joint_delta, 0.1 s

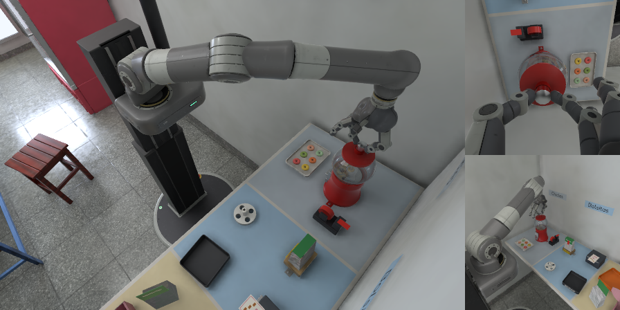R joints -9 66 50 53 -74 93 -151, 695 360 311, 0 0 -100, -99 15 0, 23, tips 0 -24 175, 30 95 176, 0 22 178, -30 94 176. Torso joints 972. Base. Camera 844 -280 1012, -49 37 -79, 70 71 -10

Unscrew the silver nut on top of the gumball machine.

R499500499499500501488485t500518493i500500500m500471487r500500499 B500500500
